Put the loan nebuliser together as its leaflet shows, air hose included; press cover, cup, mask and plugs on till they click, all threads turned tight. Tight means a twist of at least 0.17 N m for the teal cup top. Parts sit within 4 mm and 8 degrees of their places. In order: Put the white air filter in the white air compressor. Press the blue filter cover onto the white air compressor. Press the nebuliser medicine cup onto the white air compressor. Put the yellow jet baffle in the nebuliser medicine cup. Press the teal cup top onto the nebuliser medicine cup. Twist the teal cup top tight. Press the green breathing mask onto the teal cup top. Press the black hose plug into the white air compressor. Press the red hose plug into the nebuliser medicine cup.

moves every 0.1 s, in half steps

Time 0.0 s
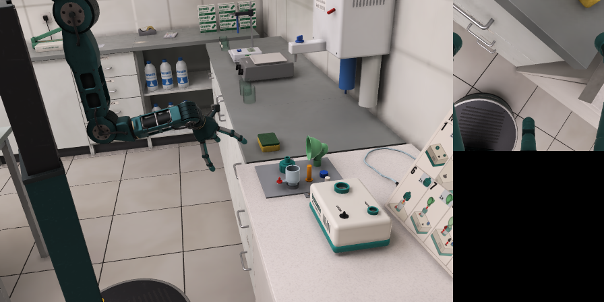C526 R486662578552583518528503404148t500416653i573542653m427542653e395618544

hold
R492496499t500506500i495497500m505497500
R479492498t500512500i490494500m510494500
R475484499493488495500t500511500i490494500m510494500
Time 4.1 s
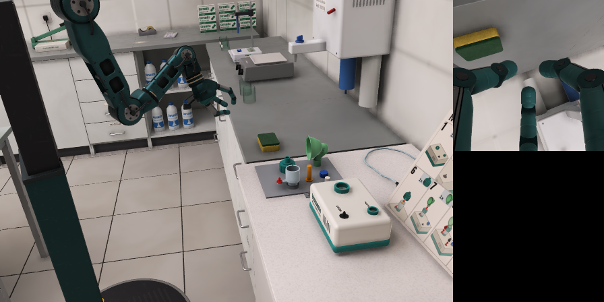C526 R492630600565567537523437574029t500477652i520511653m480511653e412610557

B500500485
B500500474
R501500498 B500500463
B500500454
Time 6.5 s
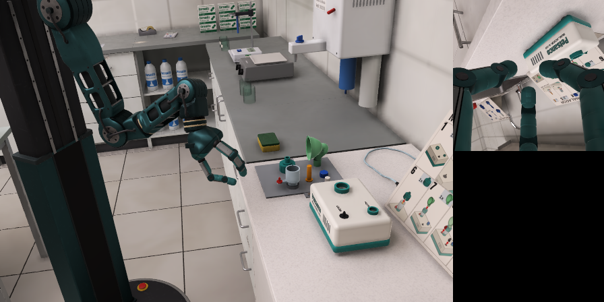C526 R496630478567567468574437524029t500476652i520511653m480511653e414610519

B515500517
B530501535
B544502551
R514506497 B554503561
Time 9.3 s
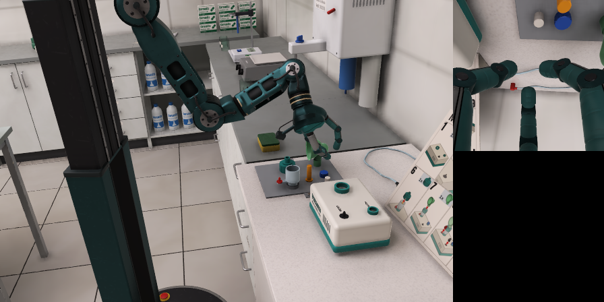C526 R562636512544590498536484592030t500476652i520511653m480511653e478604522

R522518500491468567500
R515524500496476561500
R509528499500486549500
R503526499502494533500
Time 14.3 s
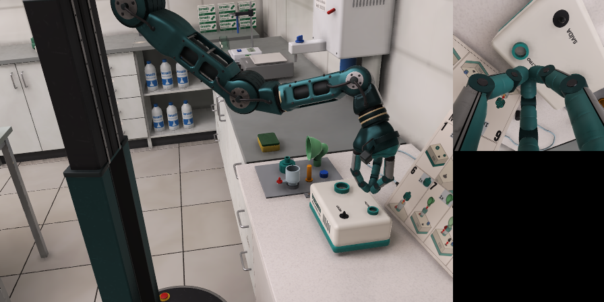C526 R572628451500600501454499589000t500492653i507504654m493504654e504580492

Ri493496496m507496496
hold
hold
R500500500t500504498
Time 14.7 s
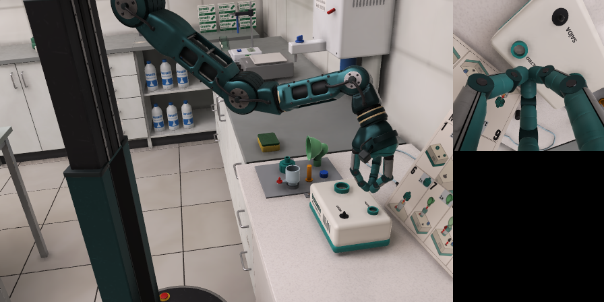C526 R572628452500600500454500589000t500492653i506504653m494504653e504581492

R498492506501498498500t500502498i496498497m504498497
R498486516499494497500t500493500i506503499m494503499
R495496541495482491500t500484500i515508499m485508499
R491510567492472486500t500483500i516509500m484509500
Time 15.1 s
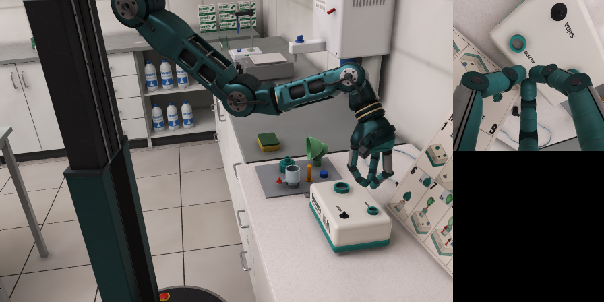C526 R572627454502600499452501587004t500488652i508505652m491505652e501584495

R485524589490464481500t500488500
R485526599486458480500
R485528604485458479500
R485528604484458481500
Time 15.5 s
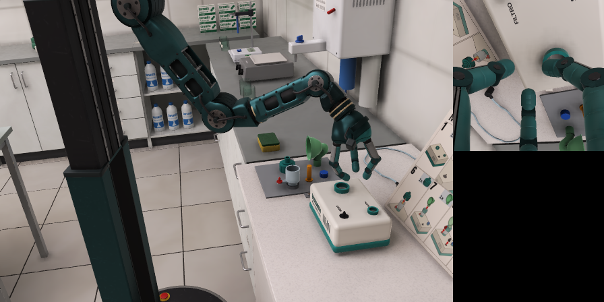C526 R569632474518598492429518568036t500473653i523513653m477513653e486600507

R486530602482458480500
R487534600481458482500
R489546588482464485500
R492560570485472488500
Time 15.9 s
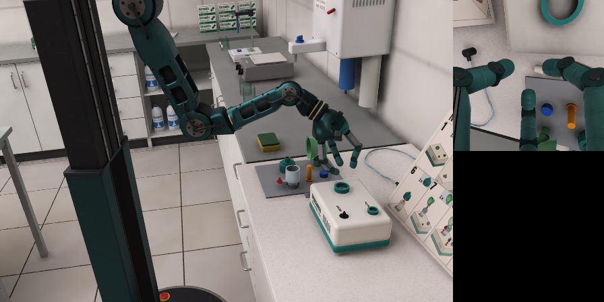C526 R567639494533593486417536542037t500473653i523513653m477513653e470608515

R498564544490482492500
R500558522495490496500
R502538505
R502524501
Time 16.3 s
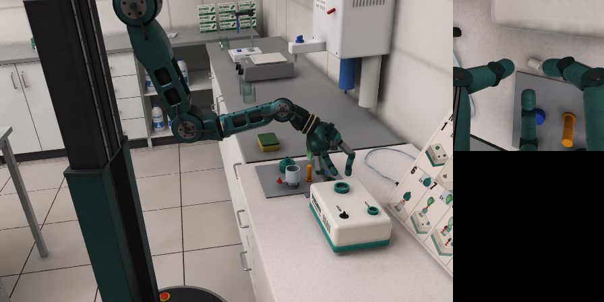C526 R567650500538591485415541533037t500473653i523513653m477513653e464609517

R500510500
hold
hold
hold
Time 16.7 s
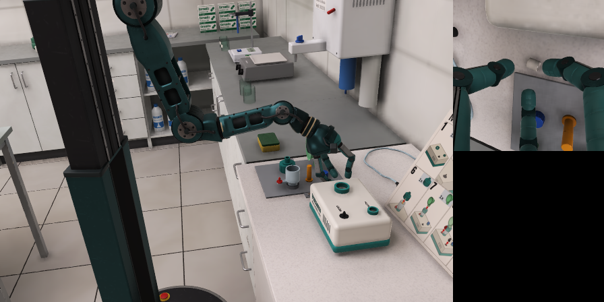C526 R567651501538591485415541533037t500473653i523513653m477513653e464609517

R505512498500506500500
R508524497500512500500
R509530499500512500500
R507530498501508498500
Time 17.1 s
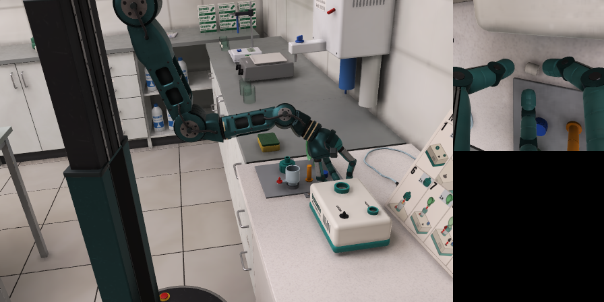C526 R568654500537591483416541537037t500473653i523513653m477513653e466609518

R507528498
R505526498500502500500
R503522497
R503516499
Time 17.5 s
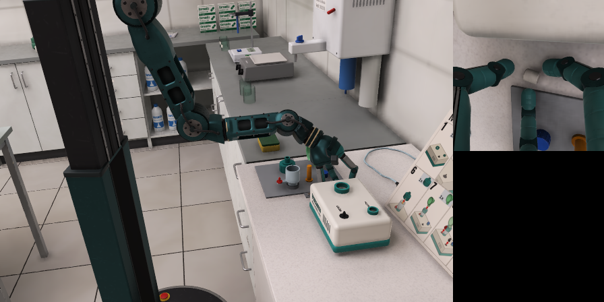C526 R569660500537591483418541540036t500473653i523513653m478513652e468608518

R501514498
Rm496503502
Rm494503503
Rm493504503
Rt500503500i497498500m497502503
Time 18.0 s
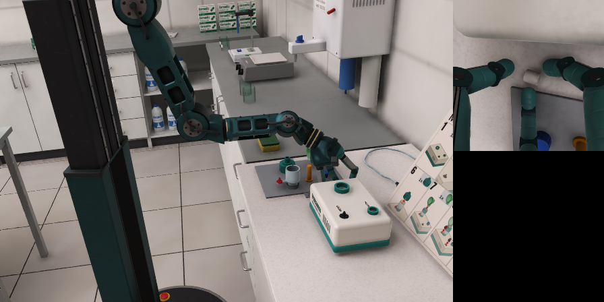C526 R570661500538591483418541540034t500473653i523513653m481511650e468608518

Rt500505500i495497500m500500503
Rt500505500m500500502
Rt500505500i495497500m501499502
Rt500505500i495497500m502499501
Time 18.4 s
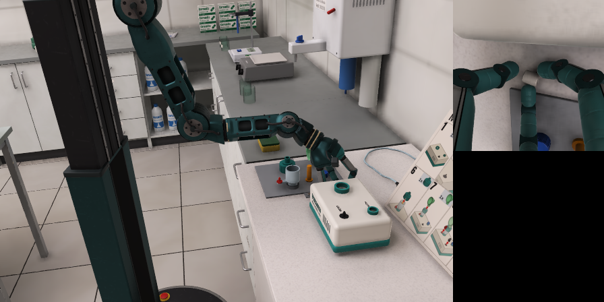C526 R570661499537591483418541540022t500479653i517510652m485509651e468608518

Rt500505500i496498500
Rt500505500i498499500m502499501
Rt500505500i501500500m498501501
Rt500505500
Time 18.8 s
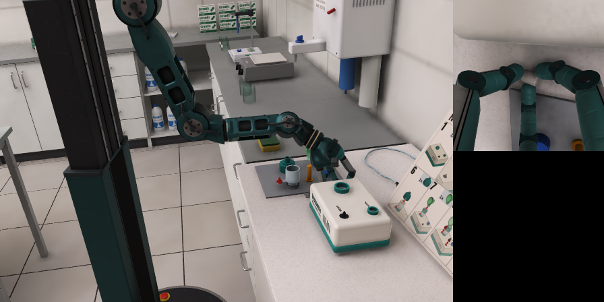C526 R569661499537591483418541540016t500485653i515509653m486508652e468608518

Rt500505500
Rt500502499i496498499m503498499
Rt500505497i490495496m508495497
Rt500509495i486492493m513493494
Rt500509495
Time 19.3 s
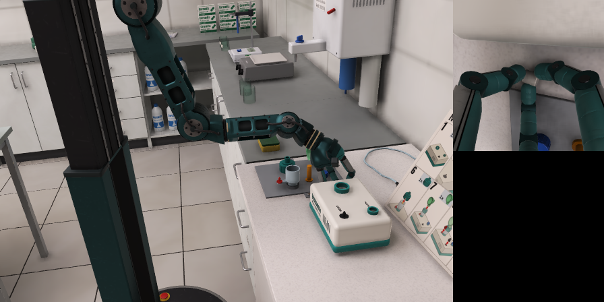C526 R570661499537591482418541540013t500487652i514508652m487508652e468608518

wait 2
Ri488494494
Ri488494494
R500500500
R500488500
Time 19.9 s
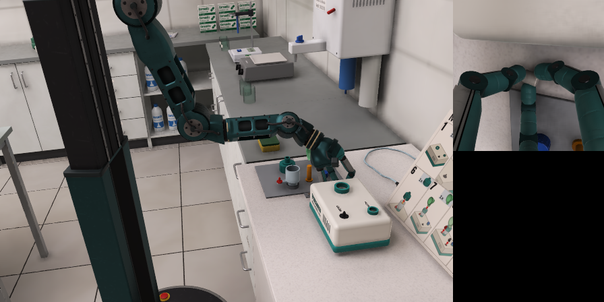C526 R570661499537591482418541540013t500487652i514508652m487508652e468608518

R504476501
R525470503500506500500
R550472504500514500500i491495495
R579480507500520500500t500504498
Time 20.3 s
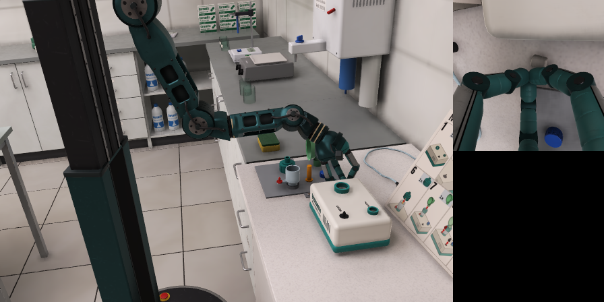C526 R574656500536591481420541543000t500493649i507504649m493504649e474606518

R593490509499524502500t500496503i505503504m496503504
R587496508500522500500t500498503i502501504m498501504
R566498507500518500500t500500503
R535506505500510500500t500503501i498499501m503498501
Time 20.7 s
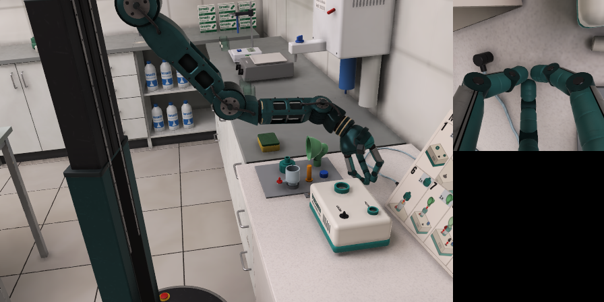C526 R591655501532591476427540555005t500491652i510506652m490506653e495594521

R512508503t500505500i496497500m505497500
R497510501i495497500m505497500
hold
Rt500506497i494497496m507496496
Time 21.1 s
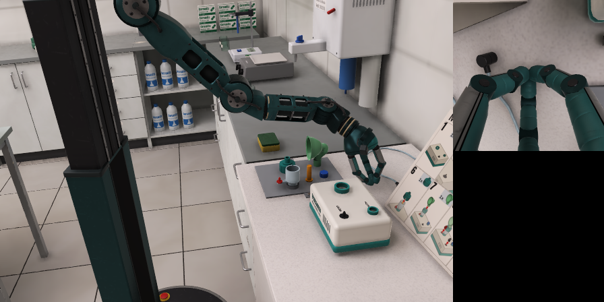C526 R593656502532591475428541556000t500493653i508505654m493504654e498591522

R498498499t500505497i495497496m506496496
R492488499502500505500t500499498i501500497m500500497
R474482494508500514500t500489500i508505500m491505499
R444486489517500528500t500485500i512507500m487507499
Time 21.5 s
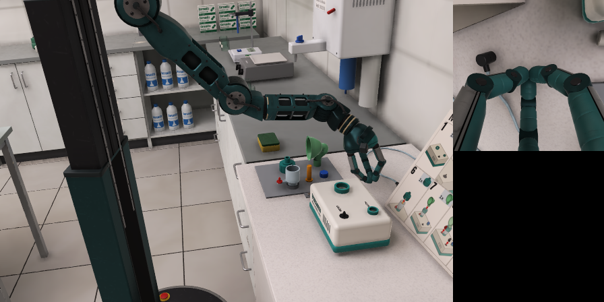C526 R591654501528593477426536557003t500490652i509505652m492505652e497593521

R422494486523498539500t500487500
R420498486524496542500i507504500
R435502490521496534500
R461508491513498522500t500499500
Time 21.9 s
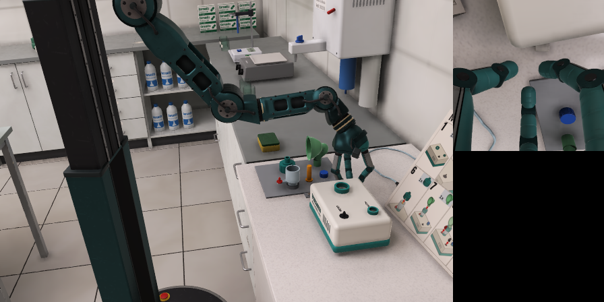C526 R576654499506599491420510559028t500478652i519511652m481511652e492596516

R483512493
R495508496
hold
hold
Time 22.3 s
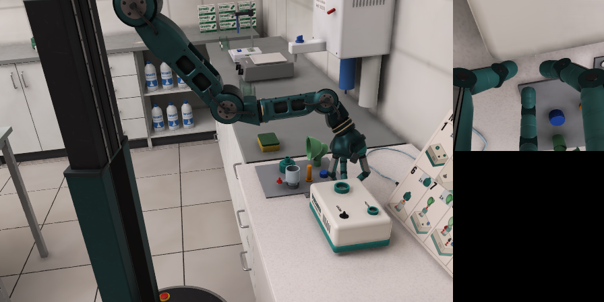C526 R572656498500600495419503559029t500477652i520512652m480511652e492596515

R500508494
R500518489
R499526487
R499526487
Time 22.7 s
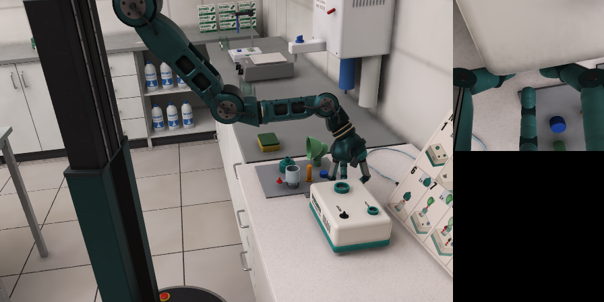C526 R572659497499600495419503559029t500477652i520512652m480511652e493596515

R499522491
R500514496
R501508498
hold
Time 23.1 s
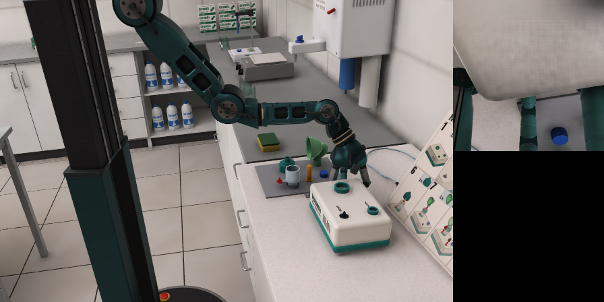C526 R572662495500600495419503559029t500477652i520512652m480511652e493596514

hold
hold
Rt500505500i496498500m504498500
hold
Rt500505500i496498500
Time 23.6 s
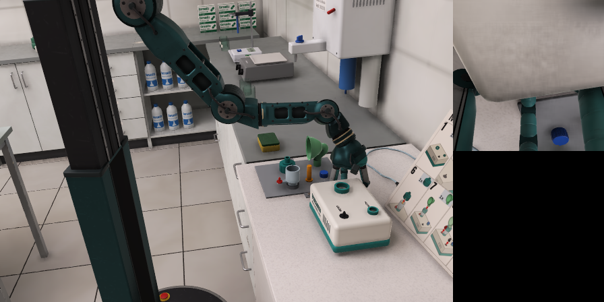C526 R572662495500600495419503559023t500481652i518510652m483510652e493596514

Rt500505500i496498500m504498500
Rt500499500i500500501m504498500
Rt500499500
Ri500500499m504498500
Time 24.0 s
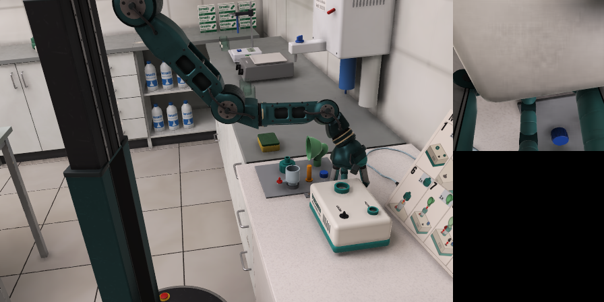C526 R572662495500600495419503559019t500481653i517510653m487508652e493596514

Ri500500499m504498500
Rm504498500
Rm504498500
Rm504498500
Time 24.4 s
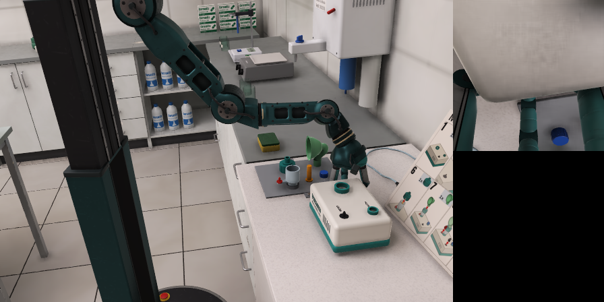C526 R572662495500600495419503559016t500481653i517510652m491505652e493596514

Rm504498500
Rm504498500
Rt500504498i496498498m503498498
Rt500508497i490495496m507496495
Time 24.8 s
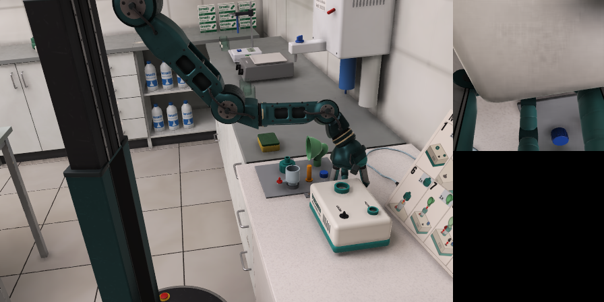C526 R572662495500600495419503559011t500482652i516510652m496503651e493596514

Rt500512495i486492493m511494492
hold
hold
R499484502t500508497i489494495m507496496
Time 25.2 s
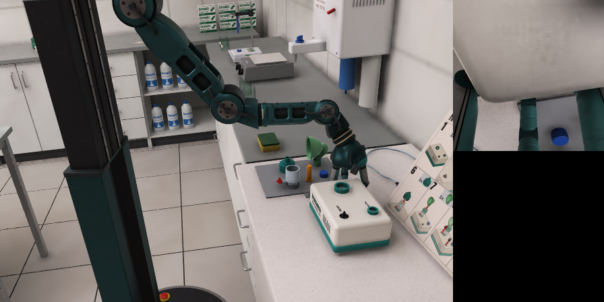C526 R572662495500600495419503559008t500484652i515509652m497502650e493596514

R500470504t500506497i491495496m505497497
R497456507
R493452508t500507497
R489450506
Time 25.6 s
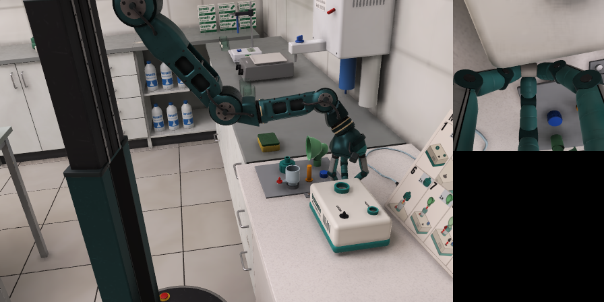C526 R572654496500600494419503559009t500483652i516509652m497502650e491597515

R481452503t500508497i489494495m506497496
R471456502501502503500t500509496i488493494m507496495
R458460498t500510495i487492493m509495494
R433470491500504500500
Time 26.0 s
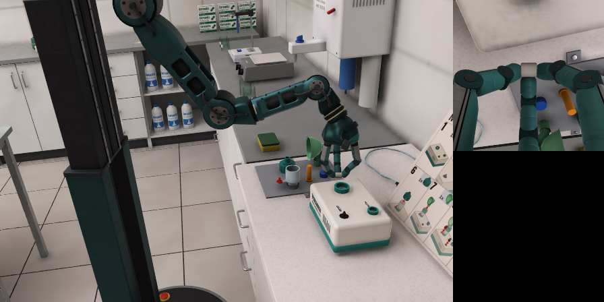C526 R564644497499600495420503560008t500484652i515509652m497502650e487599515

R409480486500506500500
R392492479500508500500m508496495
R387500477499508502500
R385508476501506503500
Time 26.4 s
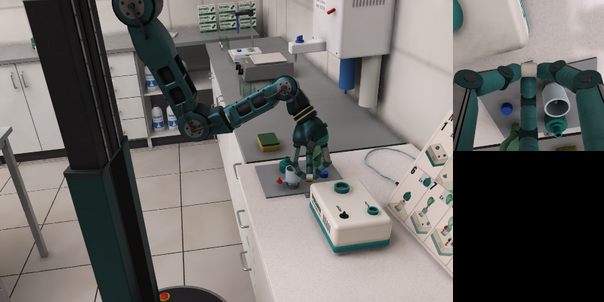C526 R542642493500600495423503564008t500484652i515509652m497502650e470608515

R391512472501506503500
R413528459499508502500
R444546452499508502500
R475562465t500508496i489493494m506497496
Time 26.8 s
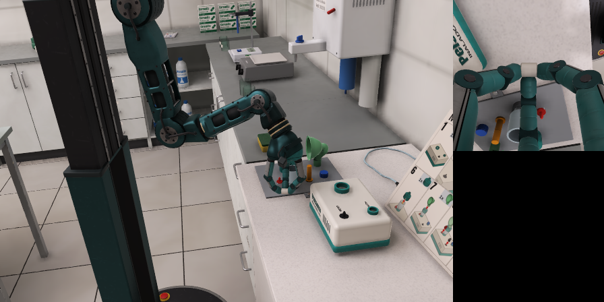C526 R526649484499600495426503567008t500484652i515509652m497502650e454611515

R498564484t500507497i491494495m504498498
R508550497i490494495
R506528500t500509496i489493494m506497496
R502510501
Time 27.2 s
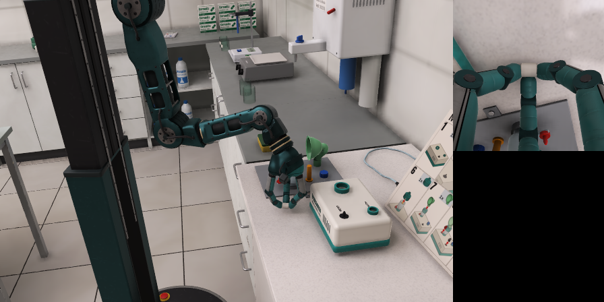C526 R527658483498600495426502567009t500483652i515509652m497502650e452612515

R500502500m506497496
hold
hold
R500512500t500508497i490494495m505498498
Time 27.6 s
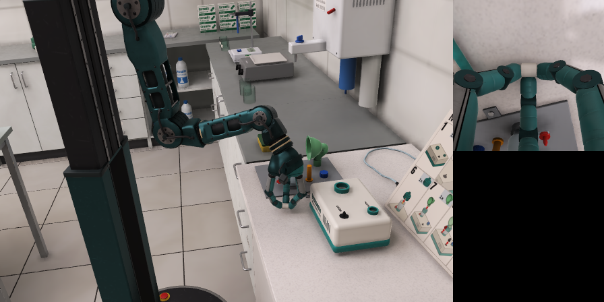C526 R527658483499600495426502567009t500483652i515509652m497502650e452612515

R500522500t500506497i491495495m503499498
R499524502t500506498i492495496m502500499
R500516500t500505498i493496497m501500499
Ri494496497m501500500
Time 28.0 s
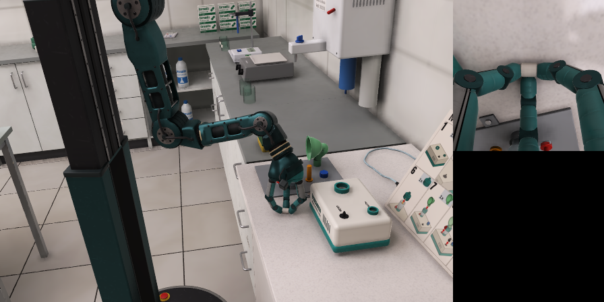C526 R527662483499600495426502567009t500483652i515509652m496502651e452612515

R500502500t500505498m501500500
hold
hold
R500502500t500502499i497498499
Rt500499500i499500500m500500499
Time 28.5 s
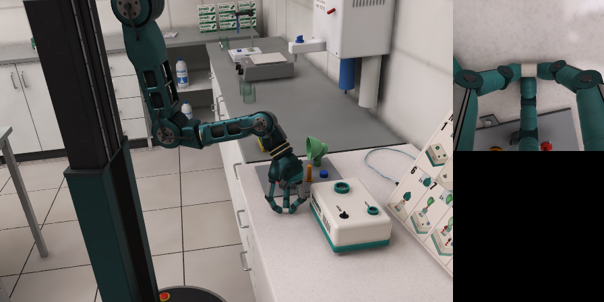C526 R527662483499600495426503567010t500483652i516509652m496502651e452612515

Ri501500500m499501500
Rt500498500i501501500m498501500
Rt500498500i502501500m497502501
Rt500497500i503502500m497502500
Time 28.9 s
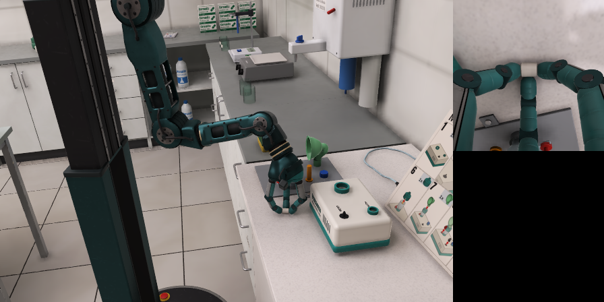C526 R527662484499600495426503567013t500481652i517510652m494503651e452612515

Rt500492500i507504500m490506501
Rt500491501i508505501m487508501
Rt500491501i508505501
Ri506504501m490506502
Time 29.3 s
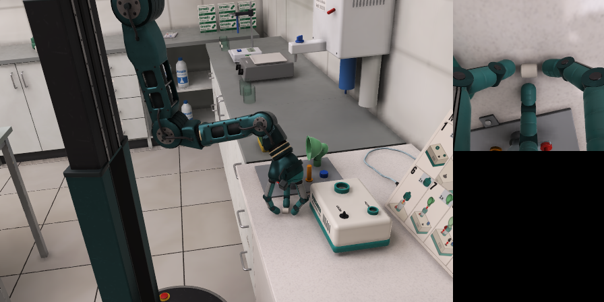C526 R527662483499600495426503567029t500474652i523513652m486508651e452612515

Rt500500501i501500500
Rt500502499i498499499m498501500
Rt500506498i493496498m503498499
hold
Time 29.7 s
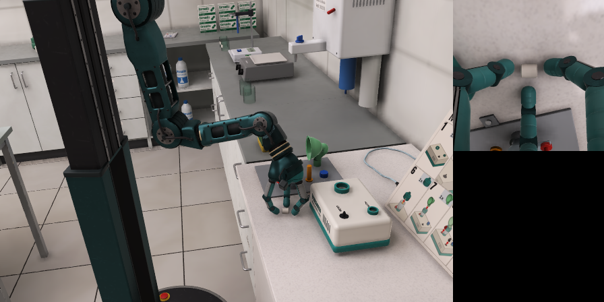C526 R527662483499600495426502567032t500474652i523514652m482510651e452612515

hold
R500486500t500501500
R500472500499504497500t500501500i499499500
R498466499499522491500t500501500i499499500
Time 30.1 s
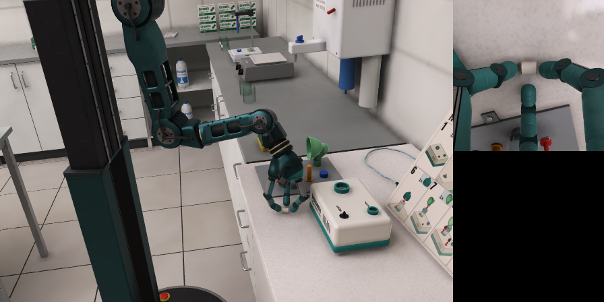C526 R527661484499600495426503568025t500477651i519511651m485509650e452612516

R494474500500542485500
R494484500500558478500t500497501i503502501m496502502
R491494501501566475500t500501500i499499500m500500501
R492496499504570474500i497498500m501499500
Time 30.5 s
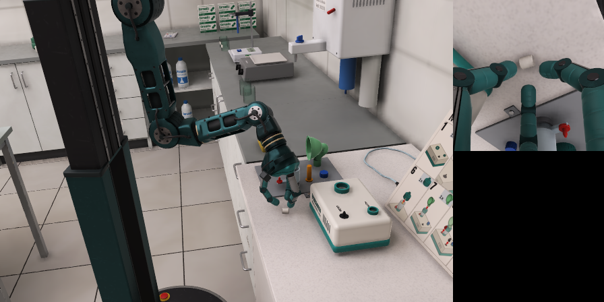C526 R526656483511599493457511590027t500476651i520511651m483510651e449612517

R492498499508570473500
R494498500511570472500t500499501i501501501m496502501
R493498502513570473500
R493496502517568472500t500499501
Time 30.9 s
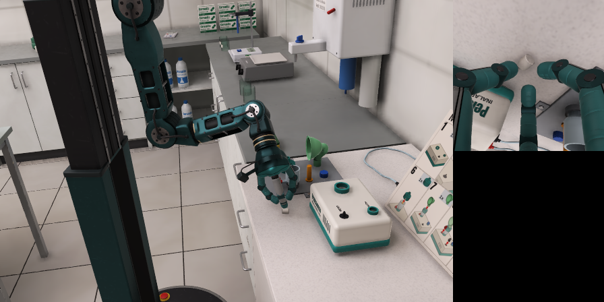C526 R525656483527596491508508599026t500477652i518511652m483510652e447612517

R492498499520566471500
R492498499522566470500
R492498499524566471500
R492498499527564470500
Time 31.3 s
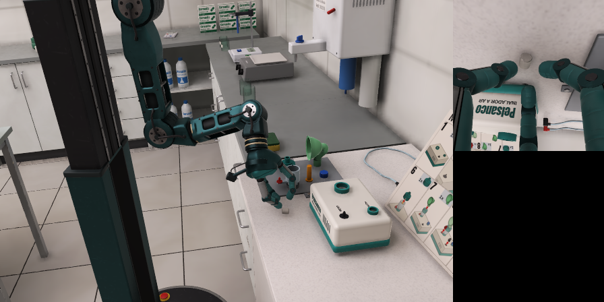C526 R524655483542590489552486584028t500477652i519511652m481511652e445612517

R492498499529562470500
R492498499531562469500
R493498502534560468500
R491498501536558469500
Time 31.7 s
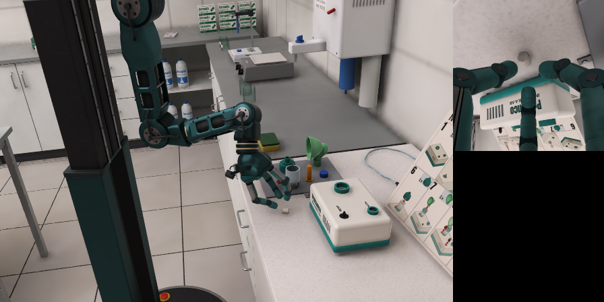C526 R523654483554583486574461554028t500477652i519511652m481511652e442612518

R492496499538554468500
R492498499543552467500
R492498499545552468500
R492498499545550468500
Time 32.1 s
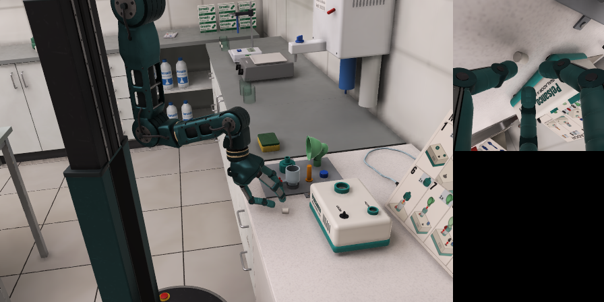C526 R521654483568572485573432502028t500477652i519511652m481511652e437612521

R494498500545548466500
R494498500548546465500
R493498502551544464500
R491498501552540465500
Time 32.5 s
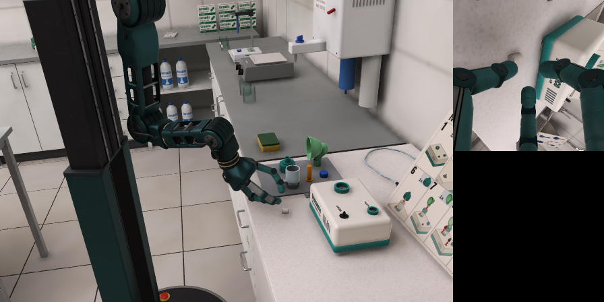C526 R520653483578560482548424456028t500477652i519511652m481511652e432611526

R491500501554538465500
R494498500556536466500
R496500500554532467500
R499504497546526471500
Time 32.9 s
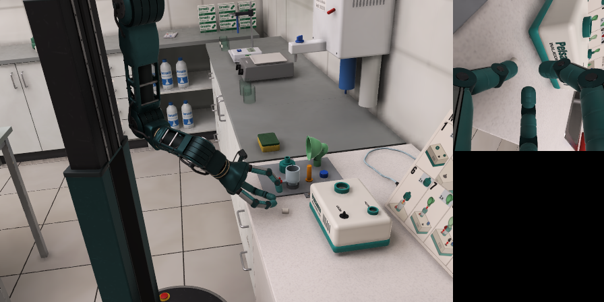C526 R519652483585549482519438424028t500477652i519511652m481511652e432610532

R503508497535518477500
R507512498520510488500
R509512499
R506508500501500498500
